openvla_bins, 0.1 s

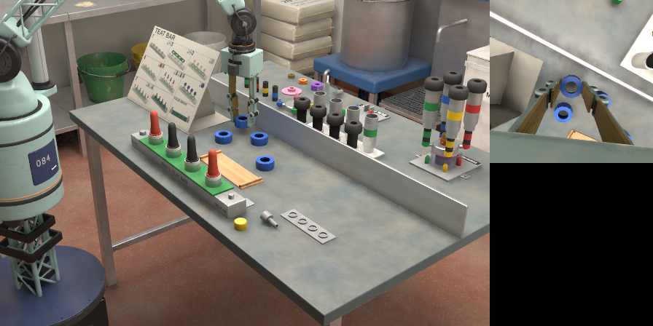R -7 -160 2168, 1 88 47, 82 26 -50, 55. Base. Camera 939, 0 -88 -47

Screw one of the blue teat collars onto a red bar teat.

116 118 113 128 106 117 74 128 128 128
